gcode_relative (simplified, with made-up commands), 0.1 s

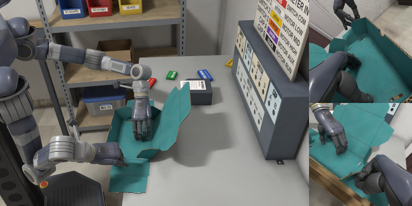R 345 -288 853, 13 37 -92, 99 -8 11, 0, tips 14 39 125, 22 48 125, 4 49 125, -12 51 122, -28 90 109. L 473 -133 816, 1 -1 -100, 31 95 -1, 83, tips 15 4 124, 21 -94 125, 4 -93 124, -12 -96 122, -28 -96 106. Base. Camera 340 -991 1614, 18 77 -61, 96 -26 -4

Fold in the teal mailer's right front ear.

T1 G91 G1 X7.8 Y13.3 Z0.9 A-0.2 B0.3 C2.8 S0.0
T2 G91 G1 X0.0 Y0.0 Z0.0 A0.0 B0.0 C0.0 S80.5
